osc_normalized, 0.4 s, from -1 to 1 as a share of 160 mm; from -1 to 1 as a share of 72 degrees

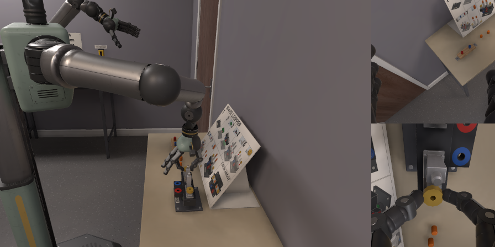R 475 -324 106, -3 1 -100, -96 28 4, 19, tips 0 -19 145, 23 86 141, 0 17 146, -23 89 140. L 449 308 528, 61 -56 -57, -79 -48 -38, 126, tips 0 76 145, 23 -74 147, 0 -74 147, -23 -74 147. Camera 76 -1025 657, 44 80 -41, 88 -47 3

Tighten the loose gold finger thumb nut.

[0.003, -0.001, 0.001, 0.007, 0.002, -0.596, 0.67, 0.000, -0.083, 0.026, 0.000, 0.019, -0.013, 0.000, 0.115, 0.041, 0.000, 0.012, -0.010, -0.002, -0.002, 0.001, 0.000, 0.000, 0.000, -1.00, 0.000, 0.000, 0.000, 0.000, 0.000, 0.000, 0.000, 0.000, 0.000, 0.000, 0.000, 0.000]
